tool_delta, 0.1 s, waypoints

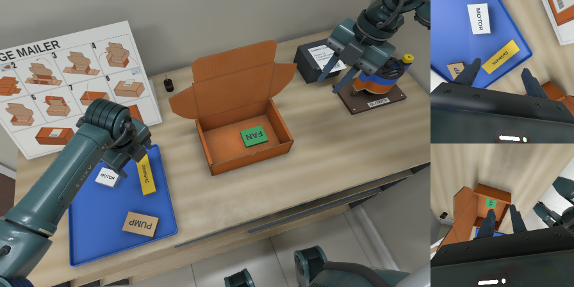R 240 451 390, -24 97 -7, 72 13 -68, 30. L -229 574 264, -11 99 7, 55 0 83, 83. Base. Camera 678, -4 88 47, 100 5 0

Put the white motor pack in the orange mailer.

R500500500500500499500 L518481506501500491500 B501500500
